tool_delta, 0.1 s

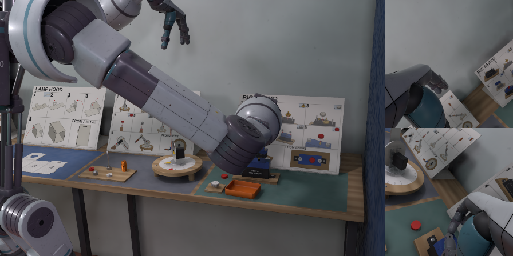R 171 623 1539, 1 100 -1, -25 1 97, 2, tips 24 41 133, 27 73 136, 9 54 87. L -73 192 1643, 0 100 0, -52 0 -85, 119, tips 21 14 152, 30 -130 154, 6 -130 154. Base. Camera 704, -1 31 95, 100 5 0

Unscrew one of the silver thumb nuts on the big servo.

R500500502499501454498t500503500i501495498m500501498 L500499500500500500500 B500500500
